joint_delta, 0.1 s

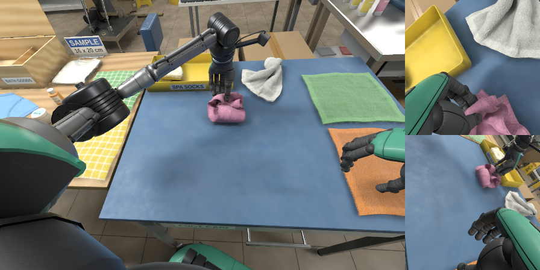R joints 78 72 -75 124 95 -55 -23, 428 -149 907, -1 0 -100, 34 94 -1, 47, tips 15 16 125, 21 78 125, 4 78 126, -12 78 122, -28 80 109. L joints 64 36 -49 82 48 -95 59, 592 220 853, -35 -20 -92, -81 -44 40, 3, tips 16 -39 124, 22 -57 126, 3 -56 125, -13 -51 122, -27 -52 109. Torso joints 228. Base. Head 29 45. Camera 149 39 1271, 51 34 -79, 47 -88 -7

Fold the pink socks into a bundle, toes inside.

R500500500500500500500501t500500500i500500500m500500500r500499500l500500500 L499499499499497500504497t504463480i498524489m501511495r500502499l500499500 B500500500
